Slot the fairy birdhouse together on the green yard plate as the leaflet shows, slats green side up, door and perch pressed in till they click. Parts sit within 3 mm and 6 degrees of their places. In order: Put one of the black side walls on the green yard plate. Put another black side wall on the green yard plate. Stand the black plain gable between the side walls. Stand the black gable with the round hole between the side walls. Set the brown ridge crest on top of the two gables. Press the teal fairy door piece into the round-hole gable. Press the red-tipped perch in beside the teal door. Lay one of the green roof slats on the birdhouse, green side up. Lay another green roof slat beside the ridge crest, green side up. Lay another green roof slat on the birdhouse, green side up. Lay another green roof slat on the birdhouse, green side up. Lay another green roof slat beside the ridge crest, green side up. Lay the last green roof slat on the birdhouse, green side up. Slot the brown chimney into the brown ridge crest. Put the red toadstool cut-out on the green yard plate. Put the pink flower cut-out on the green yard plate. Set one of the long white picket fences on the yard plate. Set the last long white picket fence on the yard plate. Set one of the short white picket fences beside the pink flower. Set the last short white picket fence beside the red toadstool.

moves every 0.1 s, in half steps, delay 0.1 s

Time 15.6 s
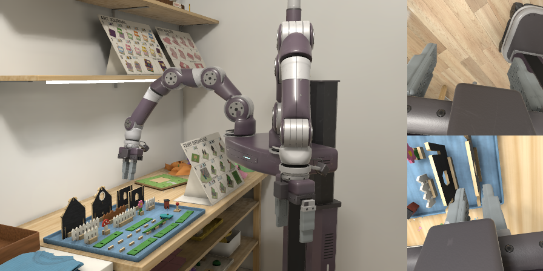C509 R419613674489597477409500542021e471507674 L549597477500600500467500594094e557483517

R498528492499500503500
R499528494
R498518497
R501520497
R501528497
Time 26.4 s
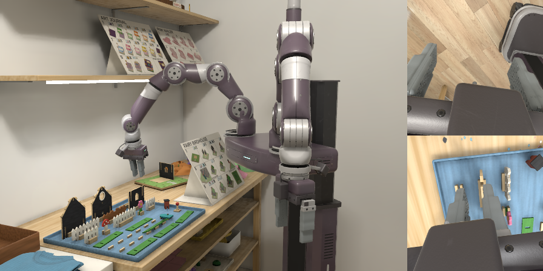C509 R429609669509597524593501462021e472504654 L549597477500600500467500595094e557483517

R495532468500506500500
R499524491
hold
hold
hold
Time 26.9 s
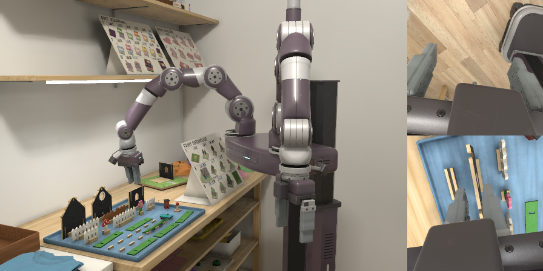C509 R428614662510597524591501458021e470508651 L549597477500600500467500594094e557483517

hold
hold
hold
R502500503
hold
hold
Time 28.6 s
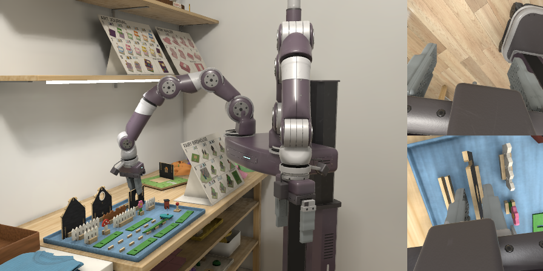C509 R429625664511597524591500458021e467516652 L549597477500600500467500594094e557483517

R501500502500500500479
hold
hold
hold
R503498501
hold
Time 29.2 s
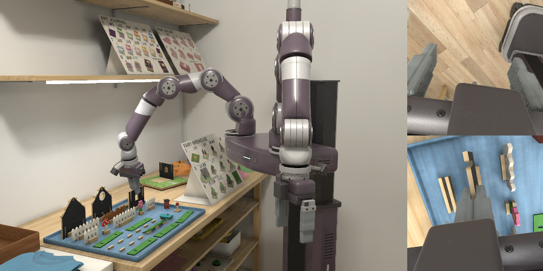C509 R429625664511597524591500458005e467516652 L549597477500600500467500594094e557483517

hold
R501492502
R501484502
R501474502
R502466503
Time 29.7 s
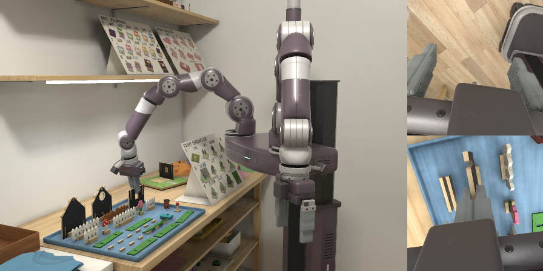C509 R429623664511597524591501458005e467515652 L549597477500600500467500594094e557483517

R503464517498496501500
R505466535497492499500
R504476561497486499500
R505488586497480499500
R509496603497472499500
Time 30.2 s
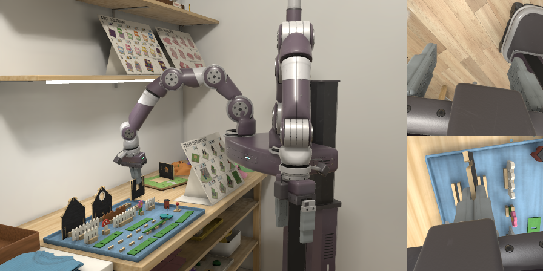C509 R429616673508597523594500465005e470508657 L549598477500600500467500594094e557483517

R508498605498466501500
R507498604498464501500
R507498601498464501500
R507498596498464501500
R507498592498462501500
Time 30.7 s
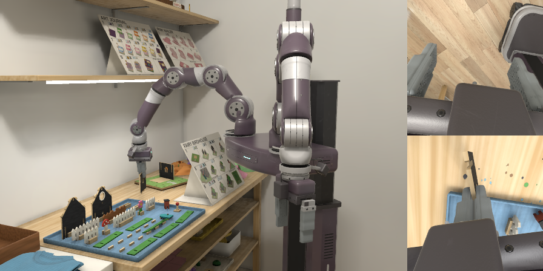C509 R431616700502598522600499494005e473507672 L549597477500600500467500594094e557483517

R506496590499462503500
R507498589499464503500
R505496588501464502500
R506498587501464502500
R506498590501464502500
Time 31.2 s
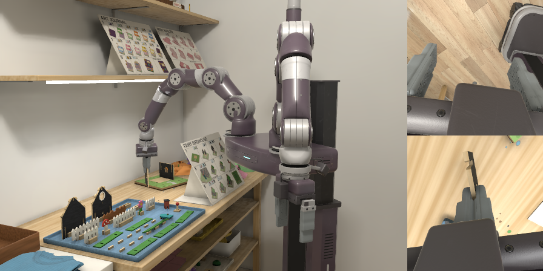C509 R432616726493598520595501531005e477508690 L549597477500600500467500594094e557483517

R506498590504464502500
R506498595504462502500
R506496599504462502500
R506496602504466502500
R506498599505468504500
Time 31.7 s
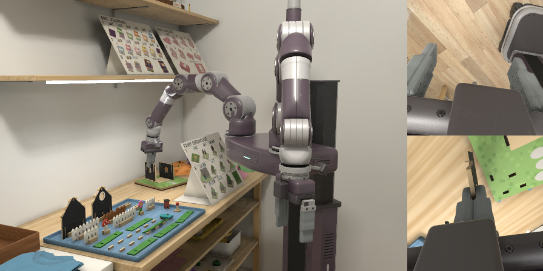C509 R434615751486597518580501560005e482515704 L549597477500600500467500594094e557483517

R506498587505474504500
R506500571504480502500
R503498543
hold
hold
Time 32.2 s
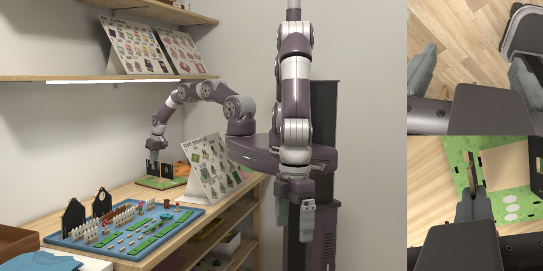C509 R435616766482597518570500571005e485523712 L549597477500600500467500594094e557483517

hold
hold
hold
R502498496
hold
hold
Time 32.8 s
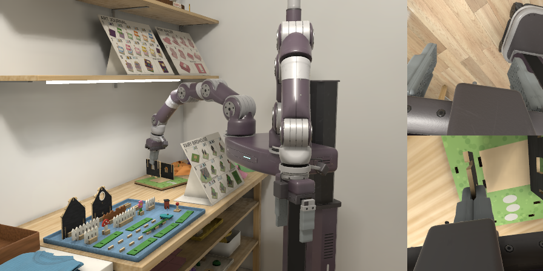C509 R435615766482597518570500571005e485523711 L549597477500600500467500594094e557483517

hold
R502502515501496502500
R503508528501492502500
R501518525
R501524513
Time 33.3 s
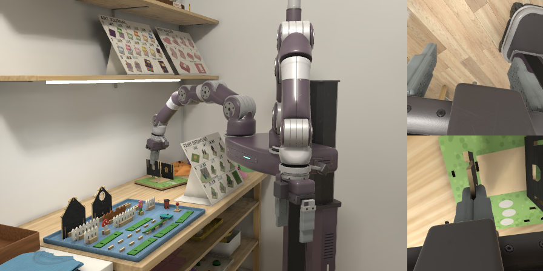C509 R435618769481597517568501573005e485528713 L549597477500600500467500594094e557483517

R500518504
hold
hold
hold
R502502499
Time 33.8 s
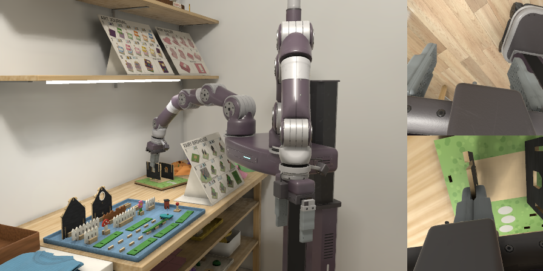C509 R435620770480596518568500573005e485530714 L549597477500600500467500594094e557483517

R502508499500498500500
R502510499
R500506500
R502504499
R502504499
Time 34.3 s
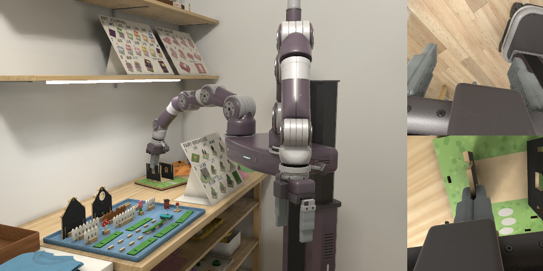C509 R435622770480596517567500574005e485532714 L549597477500600500467500594094e557483517

R502504499
R502504499
hold
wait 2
R502500499
R502504499
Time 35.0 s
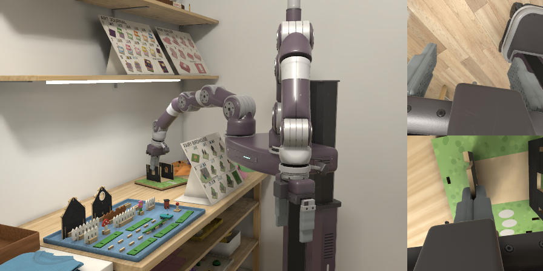C509 R435624770480596518567500574005e485533714 L549597477500600500467500594094e557483517

R502504499
R502502499502500499516
hold
R502500499500500500500
R502498499
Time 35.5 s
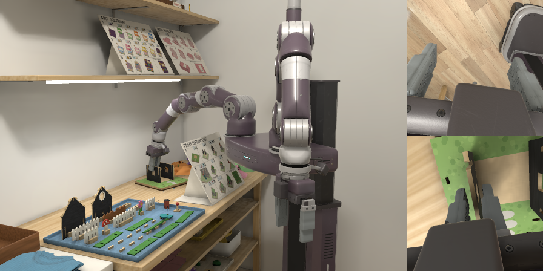C509 R435625770481596518567499574021e485534714 L549597477500600500467500594094e557483517

R502492499
R506468494
R509446488
R504444472498504501500
R497458453494506501500
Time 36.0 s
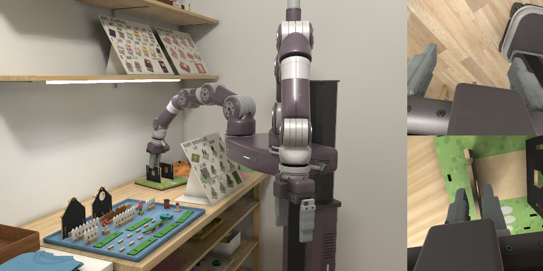C509 R435618769480596518567500574021e485525712 L549597477500600500467500594094e557483517

R485472425489510502500
R476482402483514503500
R469486388480518505500
R469486383477520505506
R468484382476522503500
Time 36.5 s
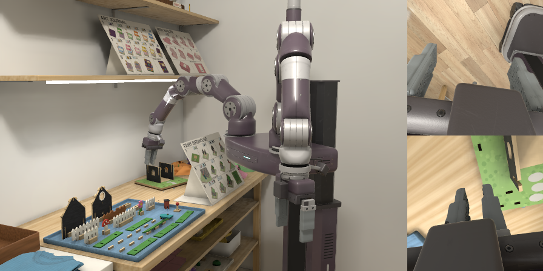C509 R431613749479597511575509566021e483514705 L549597477500600500467500594094e557483517

R468484382473524502500
R468482382472526503500
R468482382469528503500
R469480383468528501500
R470480385469526500500
